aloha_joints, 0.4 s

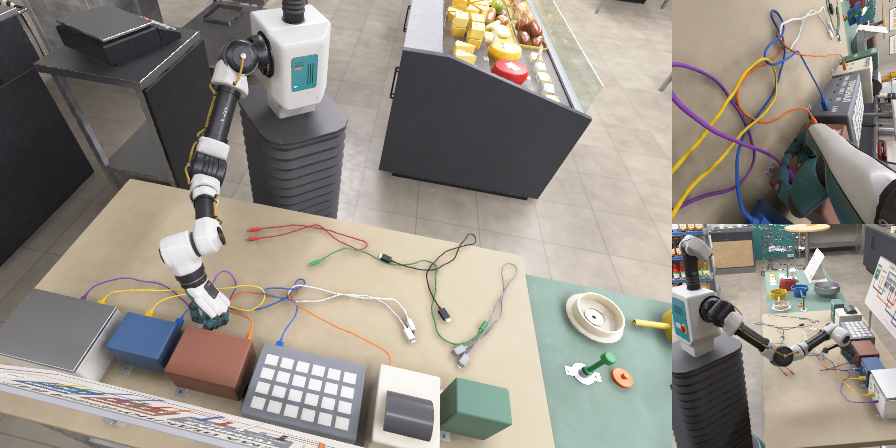R joints 34 34 70 39 -73 -74, 570 -507 37, 22 -48 -85, 62 74 -26, 0, tips 18 38 106, 19 54 108, 7 45 63, -10 43 56, -22 42 51. Torso joints 328. Base. Camera 1049 -467 910, -55 36 -75, 48 87 7
[0.598, 0.587, 1.226, 0.687, -1.269, -1.298, 0.00, 0.018, 0.038, 0.106, 0.019, 0.054, 0.108, 0.007, 0.045, 0.063, -0.010, 0.043, 0.056, -0.022, 0.042, 0.051, 0.328, 0.000, 0.000, 0.000]

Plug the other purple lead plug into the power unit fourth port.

[0.554, 0.593, 1.301, 0.678, -1.274, -1.255, 0.00, 0.019, 0.050, 0.099, 0.022, 0.041, 0.101, 0.006, 0.045, 0.063, -0.010, 0.043, 0.055, -0.021, 0.042, 0.051, 0.328, 0.000, 0.000, 0.000]
